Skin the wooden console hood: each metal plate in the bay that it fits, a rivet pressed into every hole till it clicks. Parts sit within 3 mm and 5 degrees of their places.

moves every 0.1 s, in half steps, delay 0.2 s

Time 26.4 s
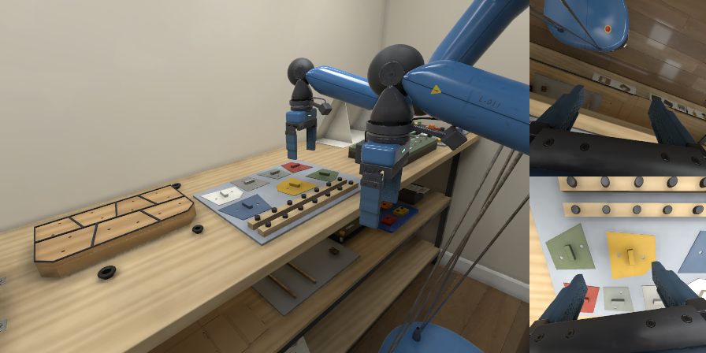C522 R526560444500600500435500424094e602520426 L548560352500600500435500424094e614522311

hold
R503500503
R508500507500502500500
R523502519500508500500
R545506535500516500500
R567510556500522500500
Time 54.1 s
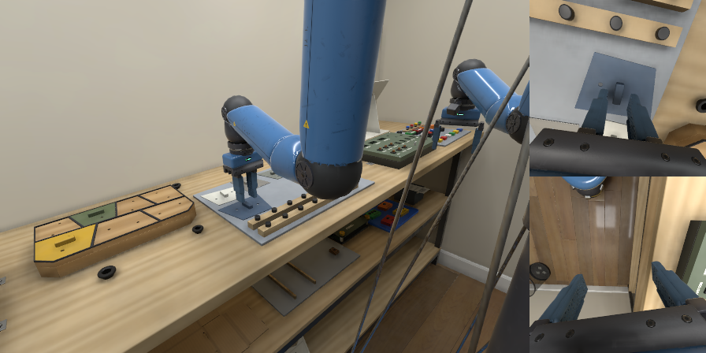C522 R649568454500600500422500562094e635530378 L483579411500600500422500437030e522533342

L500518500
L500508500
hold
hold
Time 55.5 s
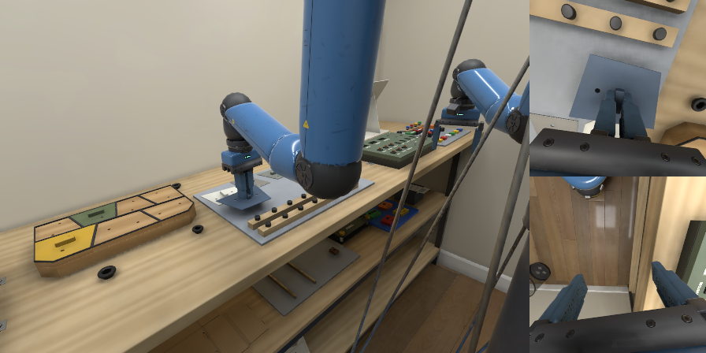C522 R649568454500600500422500562094e635530378 L483575411500600500424500435012e522533342

L446488478498432499500
L437498475500422500500
L435498474499418502500
L435498474499418502500
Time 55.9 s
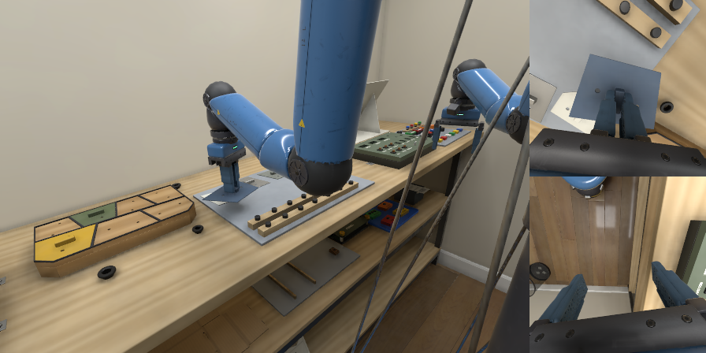C522 R649568454500600500422500562094e635530378 L471570406500600500466500406012e519532346

L435500474500418500500
L433500474500416500500
L434498472499416502500
L435498474499416502500
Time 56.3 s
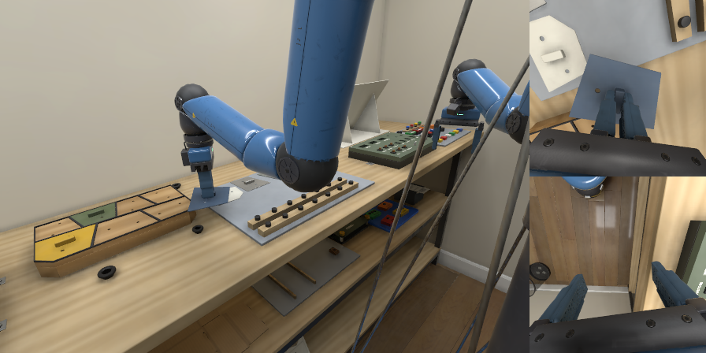C522 R649568454500600500422500562094e635530378 L458570401501600500520500402012e515532348

L435498474500416500500
L435498474500416500500
L435498474499416502500
L436498472499416502500
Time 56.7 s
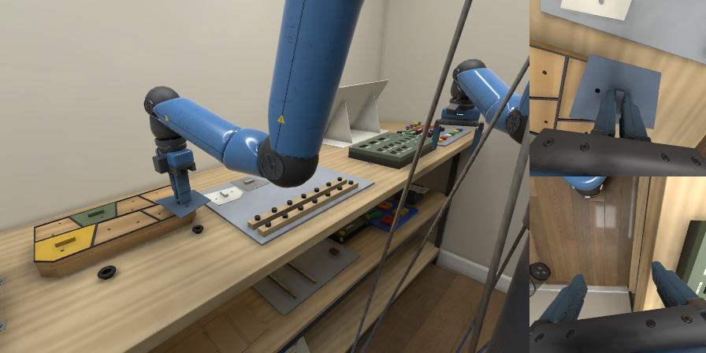C522 R649568454500600500422500562094e635530378 L444570396501600500575500434012e508531351

L436498472500418500500
L435498474500418500500
L435500474499416502500
L437500475499418502500
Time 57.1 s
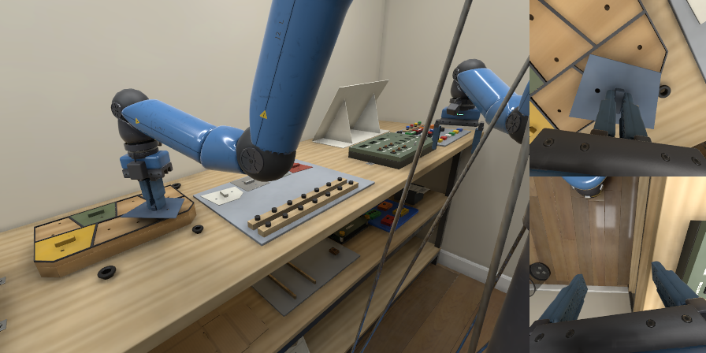C522 R649568454500600500422500562094e635530378 L429570390501600500600499492012e499528353

L440500476499424502500
L452506480500440500500
L467510486500456500500
L482508491500476500500
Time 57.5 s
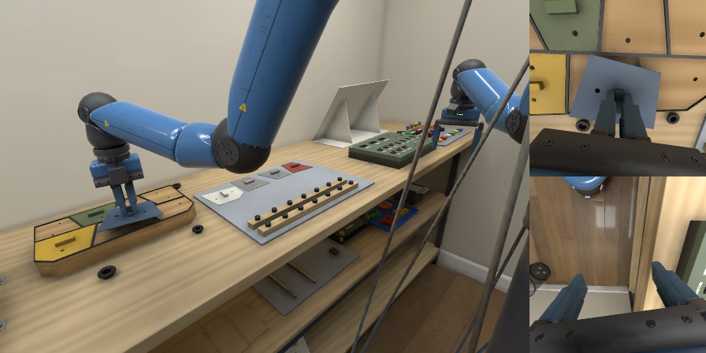C522 R649568454500600500422500562094e635530378 L416570385500600500587500549012e489525354

L492504497499490502500
hold
hold
L501498498
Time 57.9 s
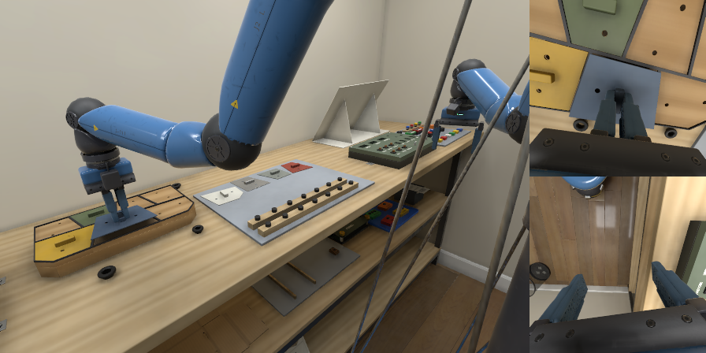C522 R649568454500600500422500562094e635530378 L412572383500600500578500563012e486523354

hold
hold
hold
L502502501499500496500
L503506499497500490500
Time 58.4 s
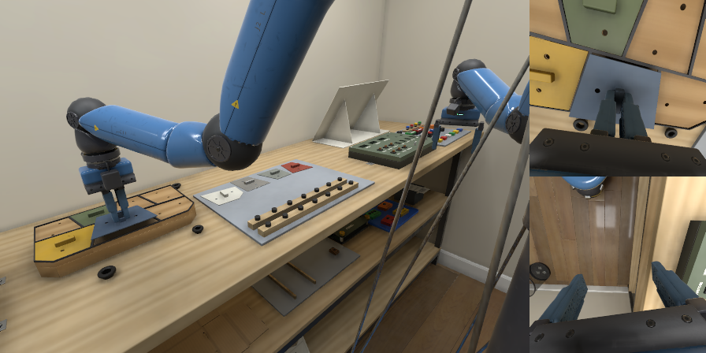C522 R649568454500600500422500562094e635530378 L412572383500600500578500562012e486523354

L503510499497500490500
L500510500498500493500
L497506501
L496502501
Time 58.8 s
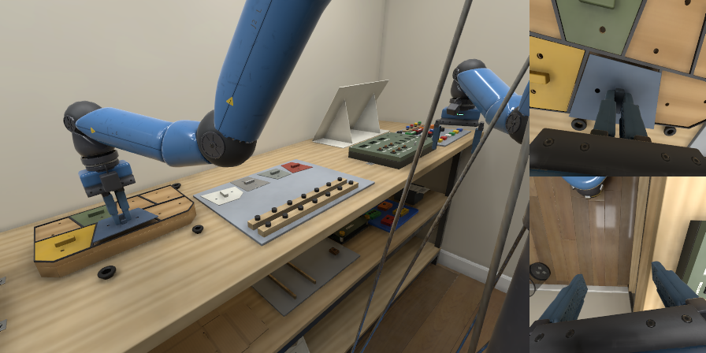C522 R649568454500600500422500562094e635530378 L412574383506600498578496563012e483521355

L498502499501500503500
L498502499502500505500
L498504499502500507500
L500504500502500507500
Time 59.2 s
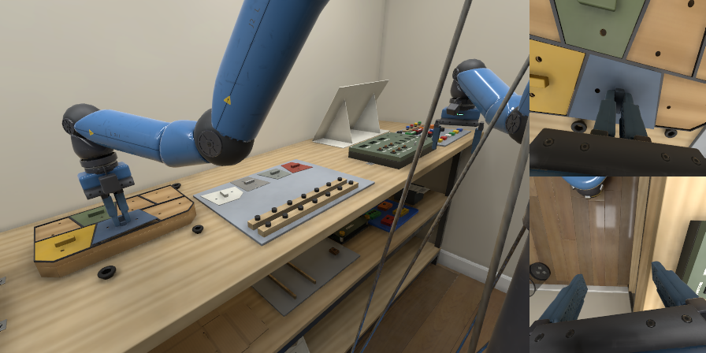C522 R649568454500600500422500562094e635530378 L412575383506600499578497562012e483521355

L500504500502500507500
L503504499
hold
hold
